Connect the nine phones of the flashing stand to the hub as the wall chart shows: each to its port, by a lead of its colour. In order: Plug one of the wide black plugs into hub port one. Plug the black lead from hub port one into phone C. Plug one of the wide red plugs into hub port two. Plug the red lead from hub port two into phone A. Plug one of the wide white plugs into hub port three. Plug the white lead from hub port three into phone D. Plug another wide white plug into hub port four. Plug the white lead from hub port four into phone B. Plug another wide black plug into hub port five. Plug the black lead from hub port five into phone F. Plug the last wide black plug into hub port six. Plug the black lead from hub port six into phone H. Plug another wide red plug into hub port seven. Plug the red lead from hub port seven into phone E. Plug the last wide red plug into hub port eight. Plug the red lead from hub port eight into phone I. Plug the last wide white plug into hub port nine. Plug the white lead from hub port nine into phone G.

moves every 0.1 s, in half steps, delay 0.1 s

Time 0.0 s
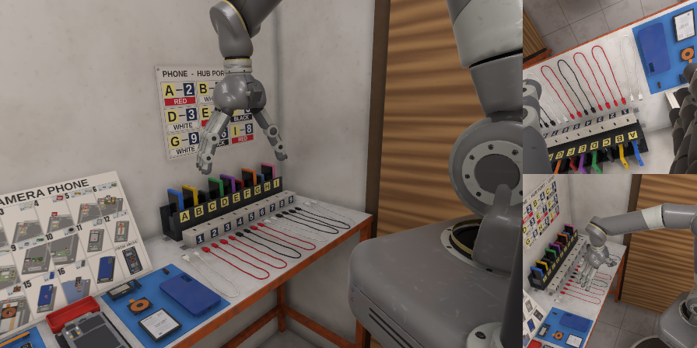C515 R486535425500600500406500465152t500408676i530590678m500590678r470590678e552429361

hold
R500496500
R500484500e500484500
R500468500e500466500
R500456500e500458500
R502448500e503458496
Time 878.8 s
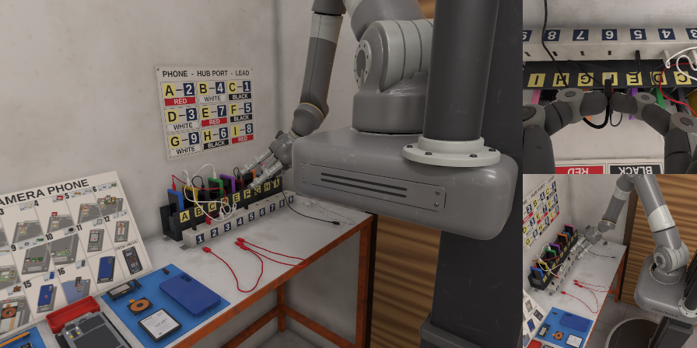C515 R505575521457580541426495432001t500485657i530625657m500509660r470624657e548428456

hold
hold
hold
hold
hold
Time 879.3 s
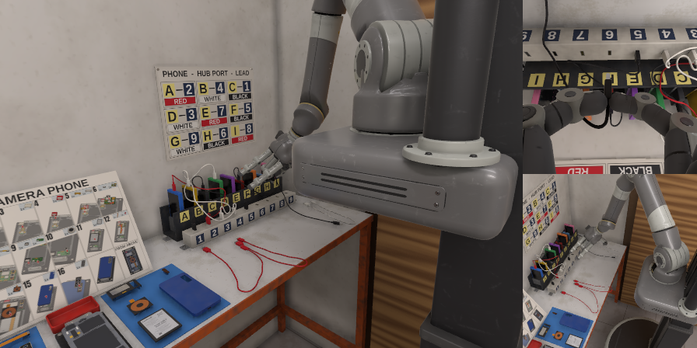C515 R505575521457580541426495432001t500485657i530625657m500509660r470624657e548428456

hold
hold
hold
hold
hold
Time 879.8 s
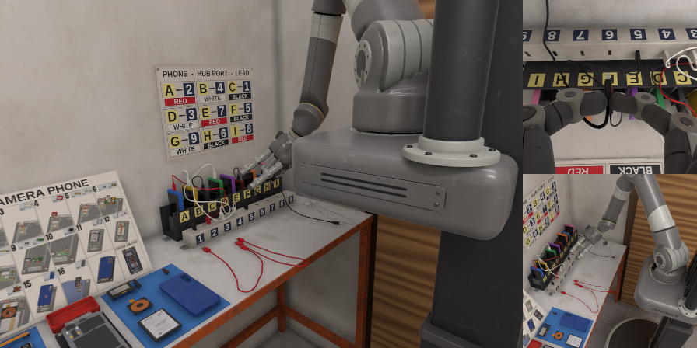C515 R505575521457580541426495432001t500485657i530625657m500509660r470624657e548428456

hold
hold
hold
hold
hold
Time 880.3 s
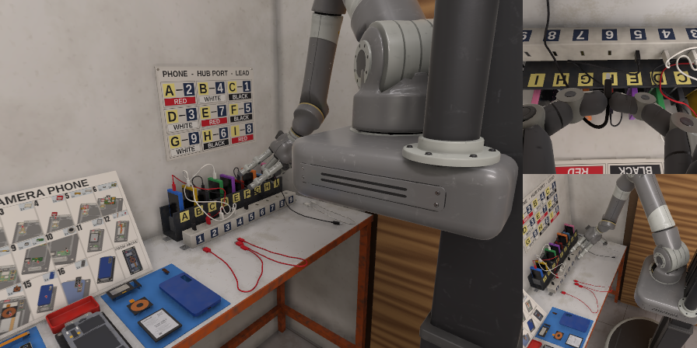C515 R505575521457580541426495432001t500485657i530625657m500509660r470624657e548428456

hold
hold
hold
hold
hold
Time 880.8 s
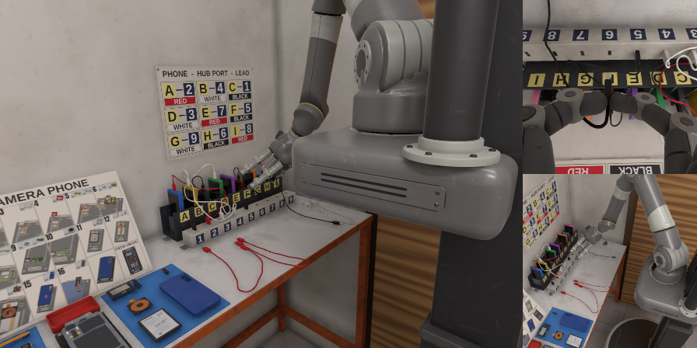C515 R505575521457580541426495432001t500485657i530625657m500509660r470624657e548428456

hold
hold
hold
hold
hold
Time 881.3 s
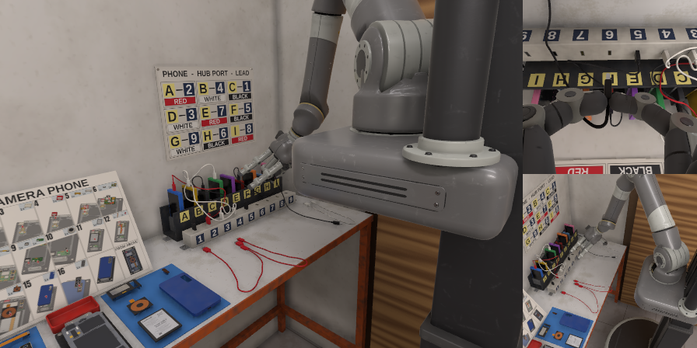C515 R505575521457580541426495432001t500485657i530625657m500509660r470624657e548428456

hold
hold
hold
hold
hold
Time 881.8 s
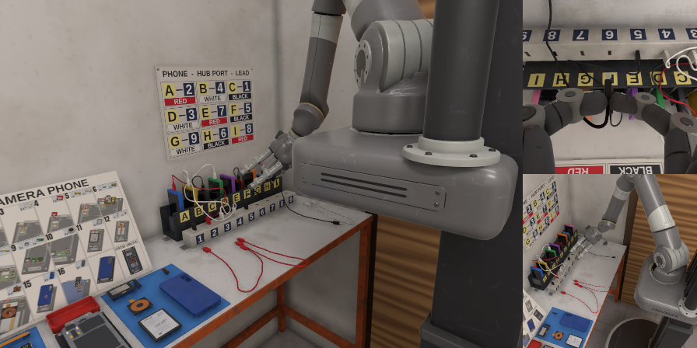C515 R505575521457580541426495432001t500485657i530625657m500509660r470624657e548428456

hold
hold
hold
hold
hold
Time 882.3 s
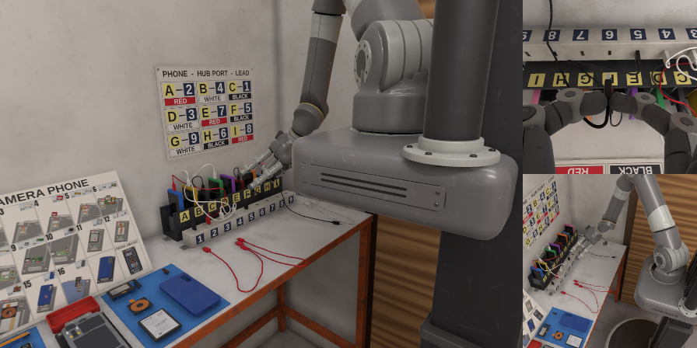C515 R505575521457580541426495432001t500485657i530625657m500509660r470624657e548428456

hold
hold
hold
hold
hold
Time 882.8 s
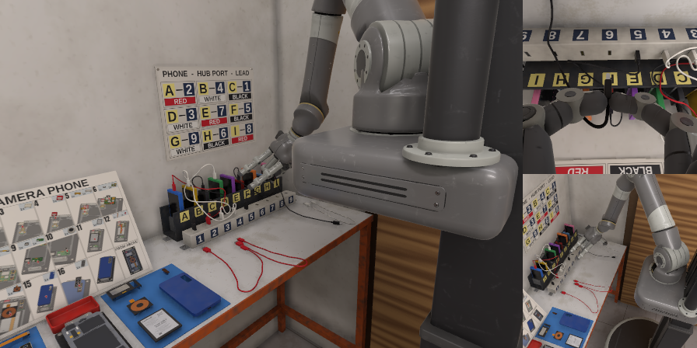C515 R505575521457580541426495432001t500485657i530625657m500509660r470624657e548428456

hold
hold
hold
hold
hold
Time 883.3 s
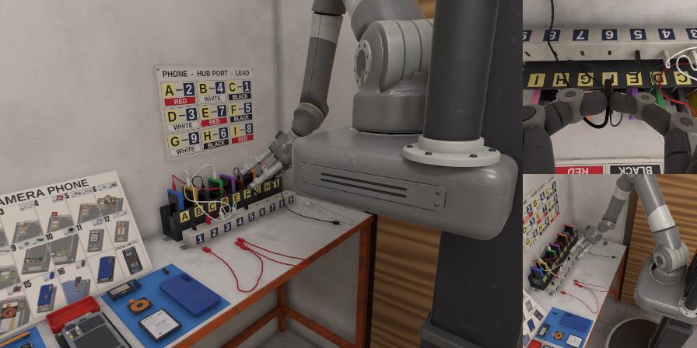C515 R505575521457580541426495432001t500485657i530625657m500509660r470624657e548428456

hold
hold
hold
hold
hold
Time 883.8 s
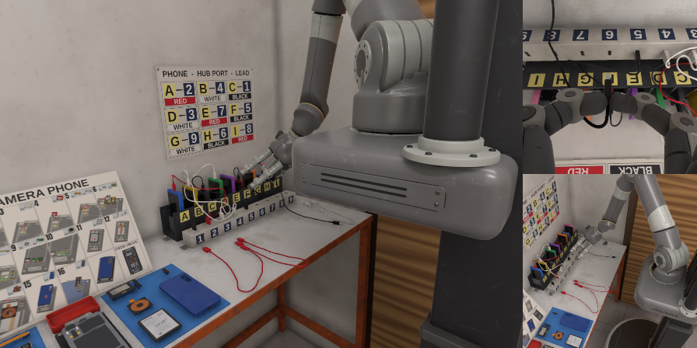C515 R505575521457580541426495432001t500485657i530625657m500509660r470624657e548428456

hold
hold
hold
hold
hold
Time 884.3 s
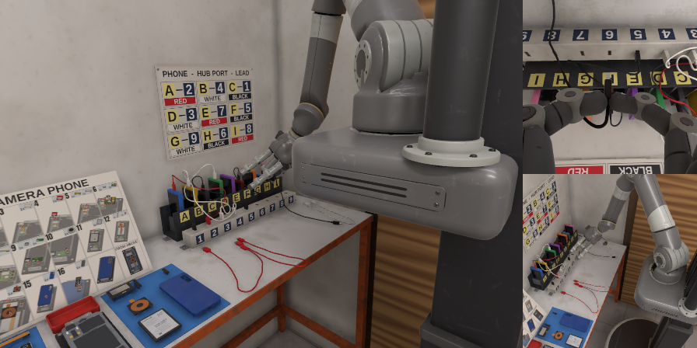C515 R505575521457580541426495432001t500485657i530625657m500509660r470624657e548428456

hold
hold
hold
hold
R500502500
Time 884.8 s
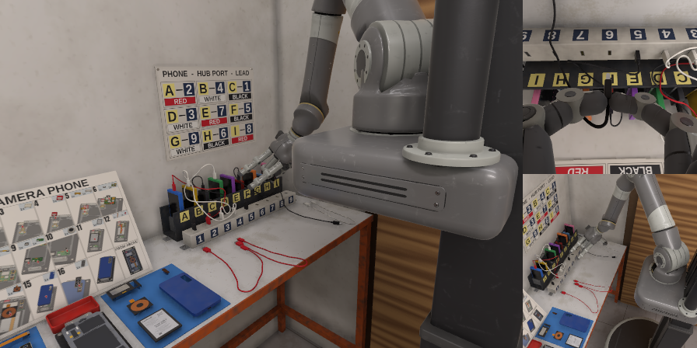C515 R505575521457580541426495432001t500485657i530625657m500509660r470624657e548428456

R498512503
R495524504
R491542507
R489554510
R486560512
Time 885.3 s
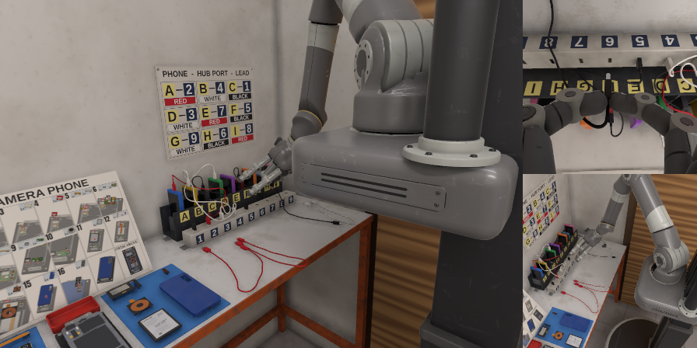C515 R503582522457580541427495432001t500485657i530625657m500509660r470624657e545433460

R487558513
R484546516
R480532518
R476522521
R474514524
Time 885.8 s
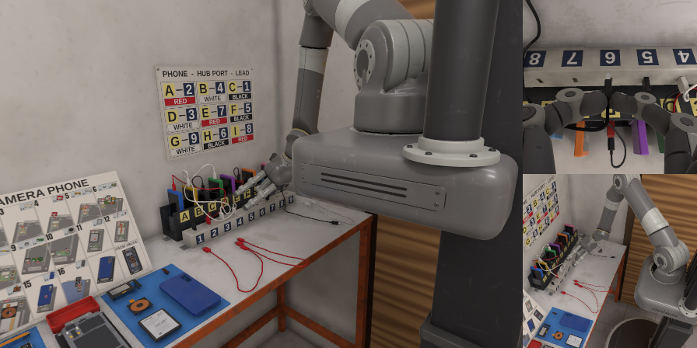C515 R499595527457580541427495432001t500485657i530625657m500509660r470624657e540446467

R475510522
R475504522
R475502522
R478502522
R484500516
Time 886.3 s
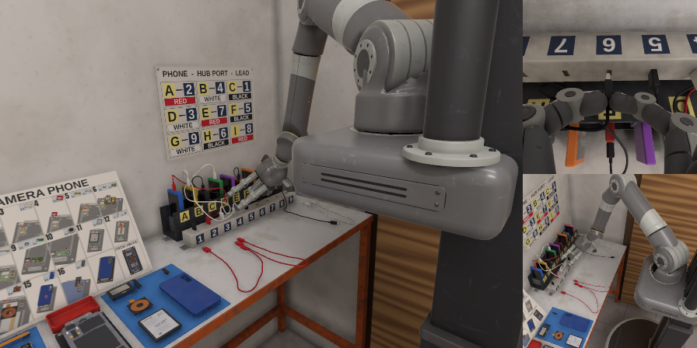C515 R491597533457580541426495432001t500485657i530625657m500509660r470624657e537450469

R488498512
hold
hold
R500500500
hold
hold
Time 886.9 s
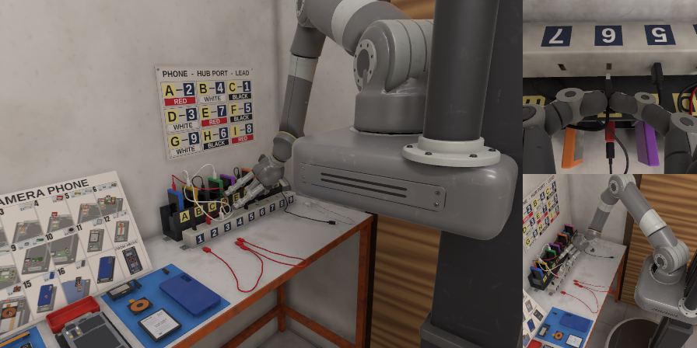C515 R489597535457580541426495432001t500485657i530625657m500509660r470624657e536452470

R500504500
R499506502
R497508501
R498508499
R498508499
R500508500
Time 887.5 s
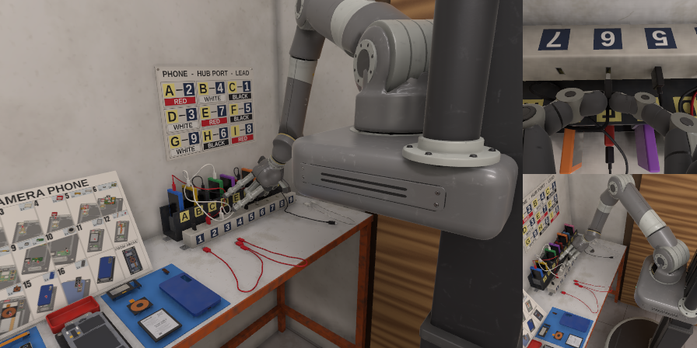C515 R489599535457580541426495432001t500485657i530625657m500509660r470624657e536453470

R500506500
hold
hold
hold
R500502500
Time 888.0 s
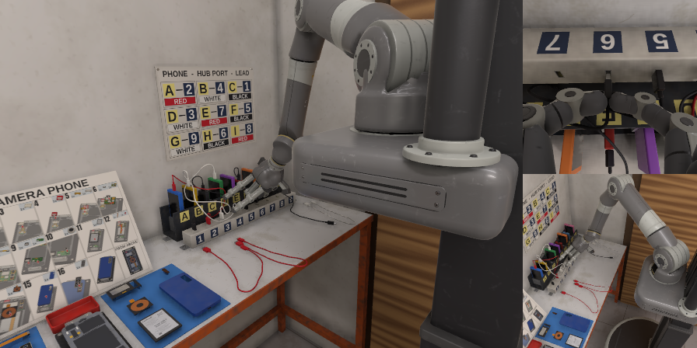C515 R489600535457580541426495432001t500485657i530625657m500509660r470624657e535454470

R500504500
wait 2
R501504498
R502504497
R504504498
R504504498
R505504496
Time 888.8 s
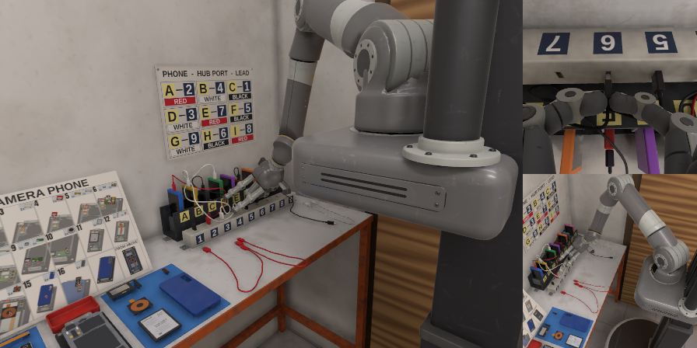C515 R489600535456580541426495432001t500485657i530625657m500509660r470624657e535454470

R505504496
R505504496
hold
R502504497
hold
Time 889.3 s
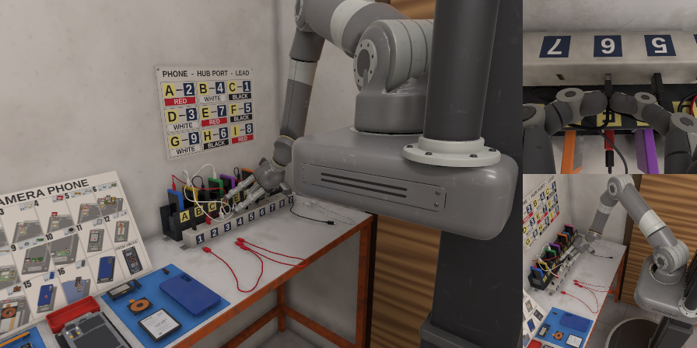C515 R490600534456580541426495432001t500485657i530625657m500509660r470624657e535454470

hold
R504504498
R505504496
hold
hold
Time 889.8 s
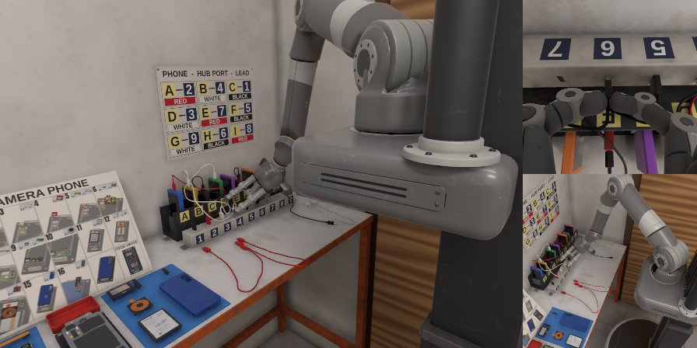C515 R490600534456580541427495432001t500485657i530625657m500509660r470624657e535454470

hold
R502506501
R502508501
R500510500
R500512500
R500514500
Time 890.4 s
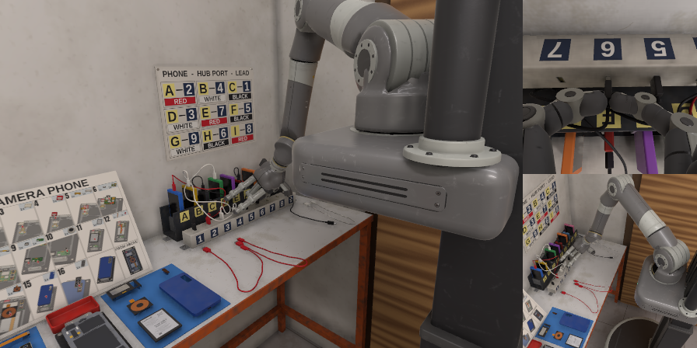C515 R490601534456580541427495432001t500485657i530625657m500509660r470624657e535454471

R500514500
R501516498
R500518500
R500520500
R500520500
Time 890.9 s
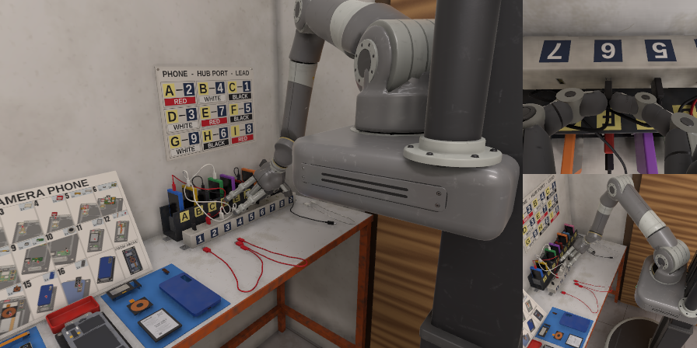C515 R490601534456580542427495432001t500485657i530625657m500510660r470624657e535455471

hold
Ri500503497r500504496
hold
hold
R500520500i500503497
R500522500
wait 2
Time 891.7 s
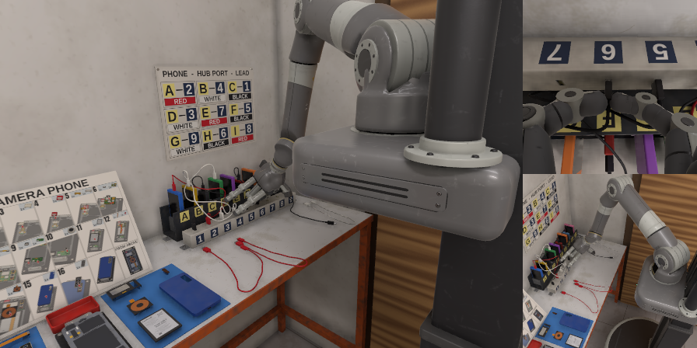C515 R490602534456580542427495432001t500485657i530626656m500510659r470626656e535456471

R501518498498490499500
R501518498498484499500
R501518498497498501500e518514509
R501516498499514502500
R499516497500522500500
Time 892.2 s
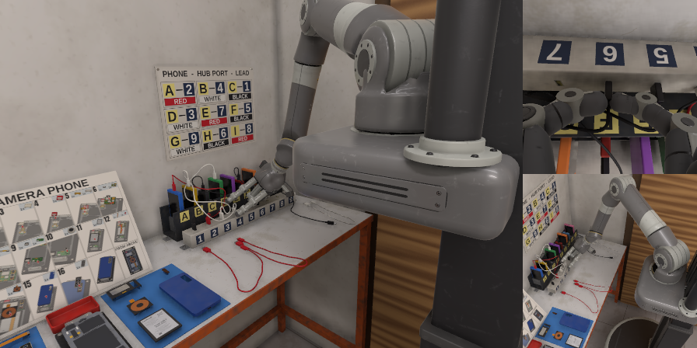C515 R490603534454580539431495428001t500485657i530626656m500510659r470626656e539457472

R499516497498520499500
R501516498498504499500
R503516499498490499500
R503516499499490502500
hold
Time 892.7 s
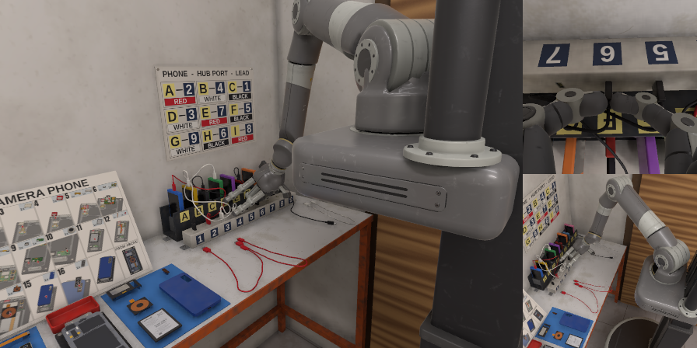C515 R490603534457580542426496433001t500485656i530626656m500510659r470626656e535456471

R503516499498500499500
hold
hold
hold
R501508498t500496502i500499501m500498498r500499501
R501502498t500493502m500511501
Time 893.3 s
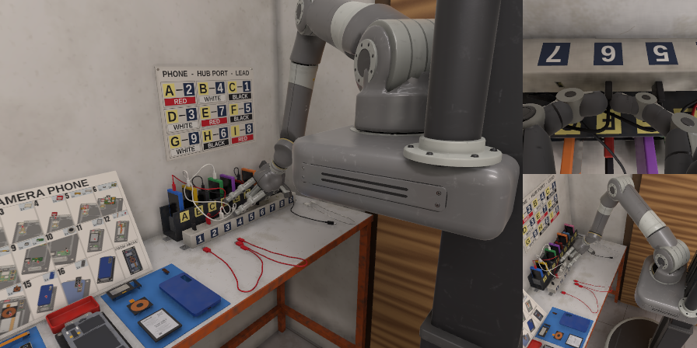C515 R490603534457580541427495432001t500485656i530626656m500510659r470626656e536456471

R503502499t500492502m500513501
Rt500493502m500513501
Rt500495501m500505500
hold
Rt500499500m500500501
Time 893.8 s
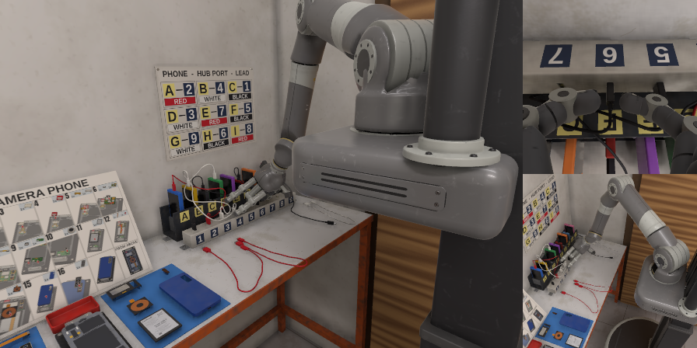C515 R491603534457580541427495432020t500477659i530625657m500521660r470625657e536456471

Rm500500501
Rt500499500m500501501
R502498497
R506496494
R512490488t500501500
R518484483
R527480474m500499500
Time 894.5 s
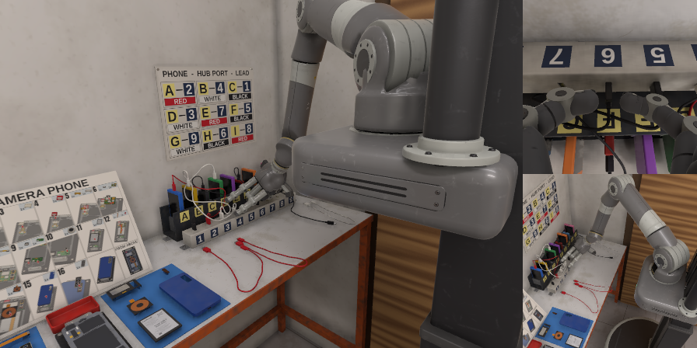C515 R492601532457580541427495432022t500476658i530625657m500521660r470625657e537454471

R534474471t500501500
R535472470
R531474472
R522482478
R514488485
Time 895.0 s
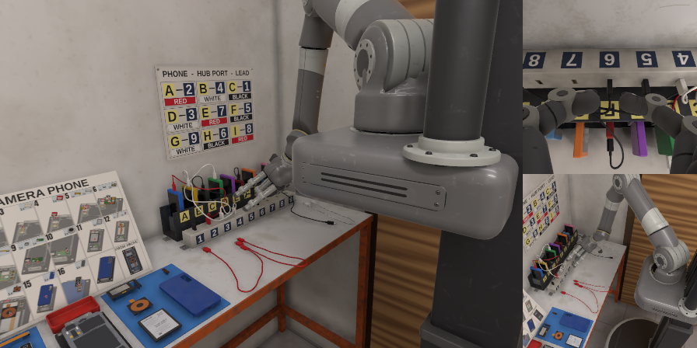C515 R500594525457580541427495432019t500477658i530625657m500520660r470625657e540445467

R506494494
hold
hold
hold
R508498498497500498500t500496500m500504500
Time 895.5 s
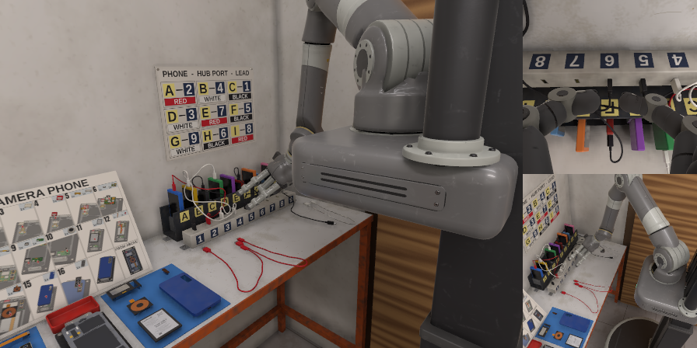C515 R502593523457580541427495432019t500477658i530625657m500520660r470625657e541443466

R517494494494500494500
R531490491490498489500
R542488488486498485500
R538490490488498486500
R527492493492500490500
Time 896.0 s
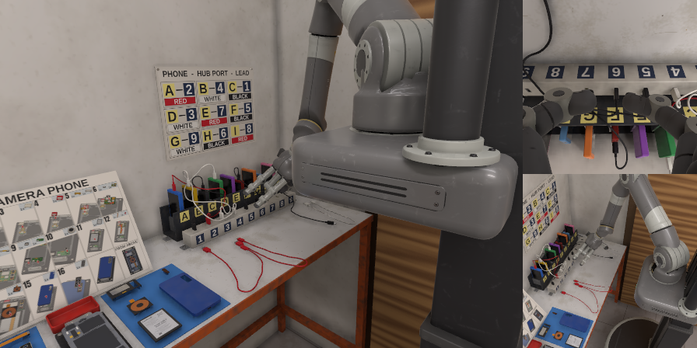C515 R510591520464587534427496432027t500473658i530625657m500524660r470625657e546439464

R523496493492500490500
R520496493492498490500
R520498494492498493500
R523498493492500493500
R531490495492500490500
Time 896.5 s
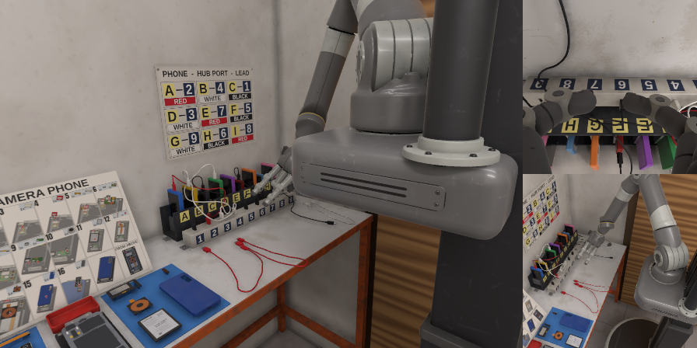C515 R516590518471592527427497431027t500473658i530625657m500524660r470625657e561438463

R542484492488498486500
R550486486483498482500
R558486481480498479500
R565484481478498478500
R561486483478498478500
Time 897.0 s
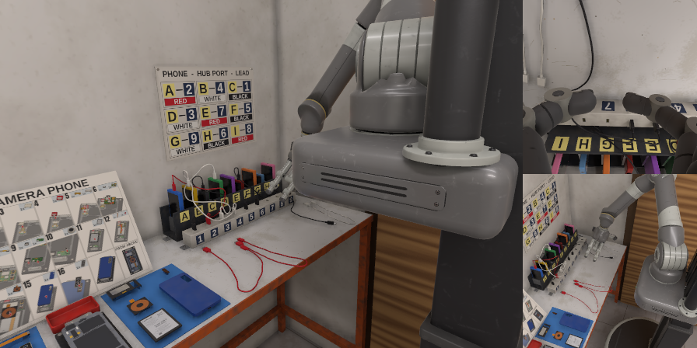C515 R531586515487598514428500430027t500473658i530625657m500524660r470625657e584443460

R550488486481498481500
R536492491486500485500
R523496493490500489500
R510498495
R503500499
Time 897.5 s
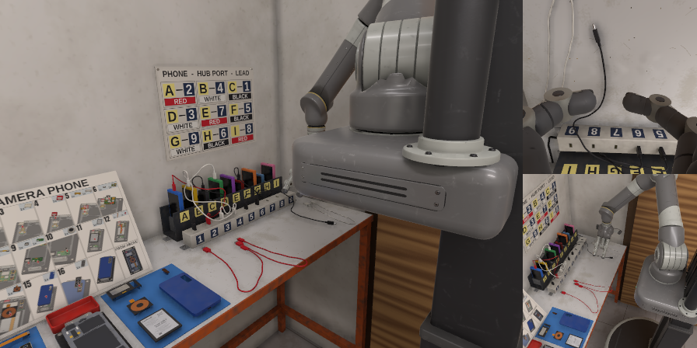C515 R542583512500600500429500429027t500473658i530625657m500524660r470625657e585442459

hold
hold
hold
hold
R505508499499498497500
R508516498496494495500
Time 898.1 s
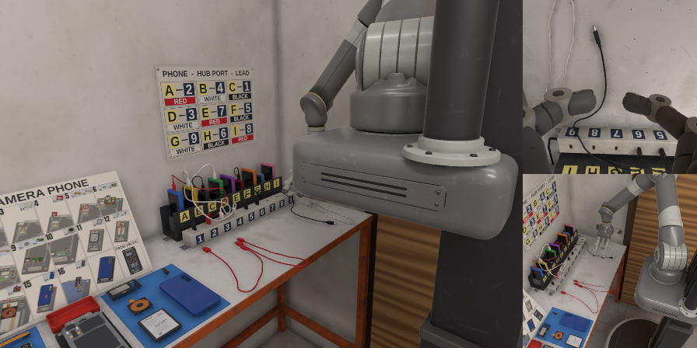C515 R542583512500600500429500429027t500473658i530625657m500524660r470625657e585442459

R514528497493490491500
R522540495491488488500
R527552493488484486500
R530558492486482485500
R527560493486482485500
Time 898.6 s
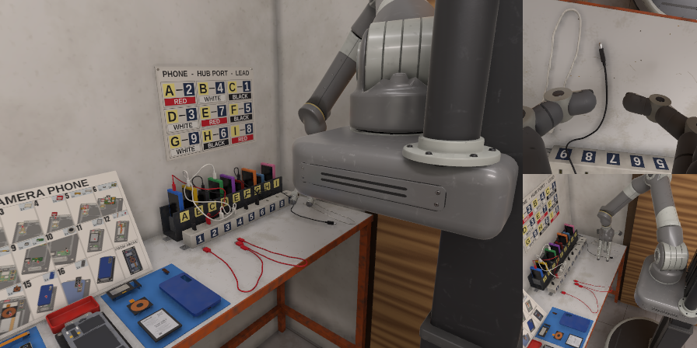C515 R547593510509599493437500422027t500473658i530625657m500524660r470625657e581449465

R525558494485484486500
R519552495490488489500
R512542496495492492500
R507530497498496496500e494528510
R503518499e501518505
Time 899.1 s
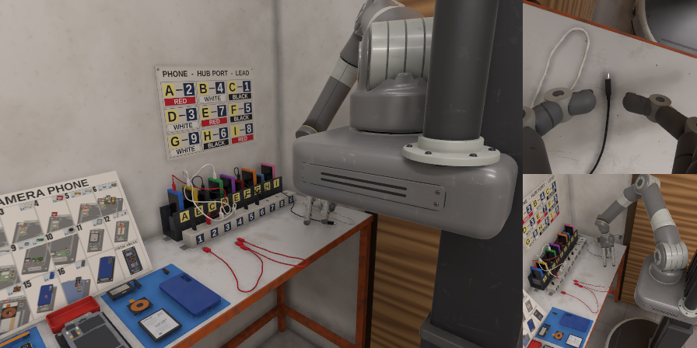C515 R554608509521596484448497415027t500473658i530625657m500524660r470625657e574462472

R501508498e501508503
hold
hold
hold
R500504500
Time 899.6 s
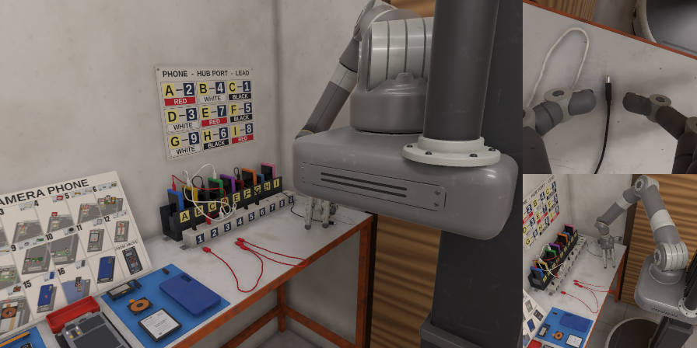C515 R554610508522596484448497414027t500473658i530625657m500524660r470625657e575464473

R500510500
R500518500
R500522500
R500522500
R500520500
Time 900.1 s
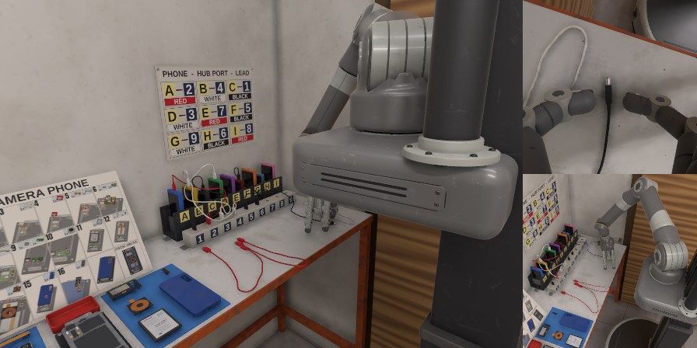C515 R554614508522596483448497415027t500473658i530625657m500524660r470625657e574467474

R498516499
R500510500
hold
hold
Rt500506501m500496500
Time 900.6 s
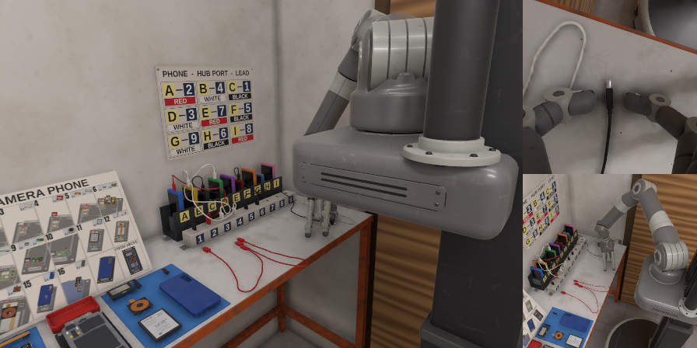C515 R554617508522596484448497415027t500474657i530625657m500524660r470625657e573470475

Rm500495500
Rt500506500m500495500
R498502499498500499500t500504500m500495500
Rm500495500
Rt500502500m500495500
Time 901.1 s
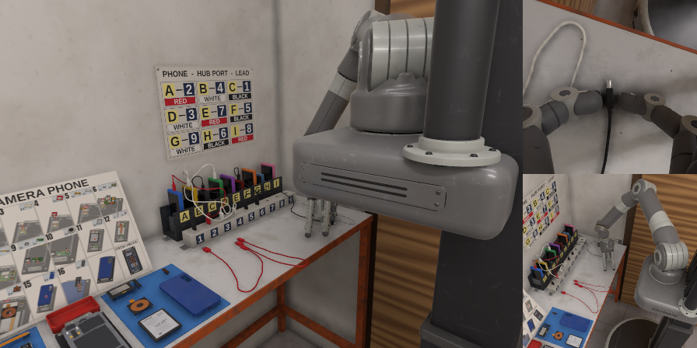C515 R554617509522596483448497415014t500480658i530625657m500518660r470625657e573470475

Rt500503500m500495500
Rt500503500m500495500
Rt500504501m500495500
Rm500495500
Rt500501499i500499501m500496498r500499501
R501502498t500505496i500496503m500488492r500496503
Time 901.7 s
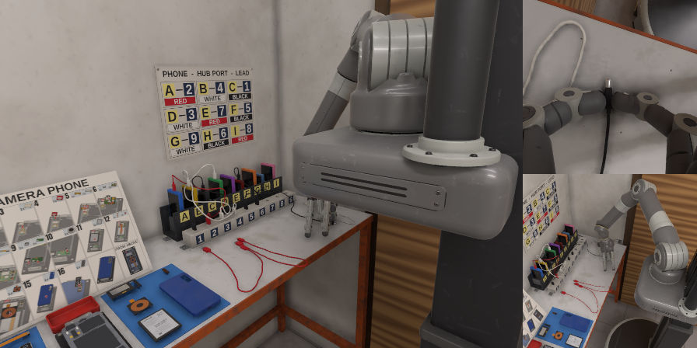C515 R554617509522596483448497414004t500484658i530625657m500512661r470625657e573470475

Rt500510493i500492506m500481487r500492506
Rt500511493i500492507r500492507
Rt500510495i500492506m500485491
Rt500511495i500492506m500483490r500492506
Rt500512494i500491506m500481488r500492507
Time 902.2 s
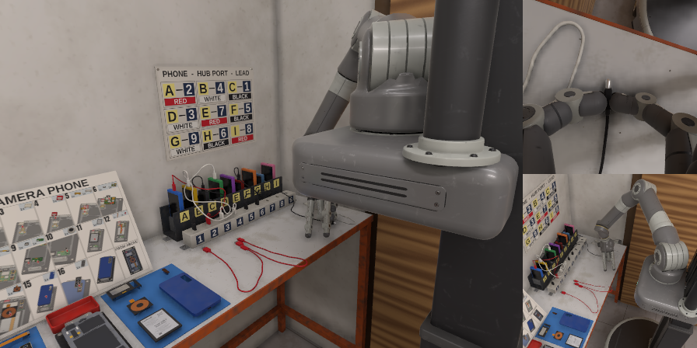C515 R554617508522596483448496415002t500484656i530618663m500510659r470622659e573470475

Rt500512493m500480487r500491507
Ri500501499r500492506
Ri500505497r500505495
Rr500509491
Ri500505497r500509491
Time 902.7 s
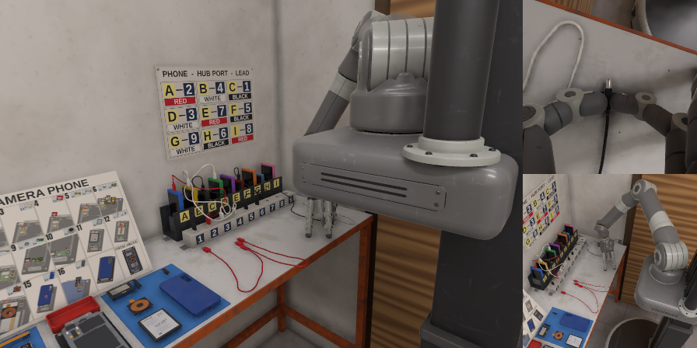C515 R554617508521596482448496415001t500485657i530603673m500510659r470621660e574470475

Ri500505497r500504497
Ri500505496r500497503
hold
Ri500505496r500497503
hold
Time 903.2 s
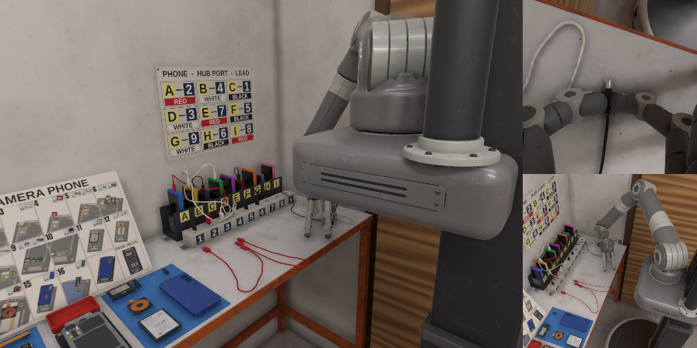C515 R554617508522596483448497414001t500485657i530608670m500510659r470626655e573470475

hold
hold
R500492500
R500484500
R500476500
R500470500
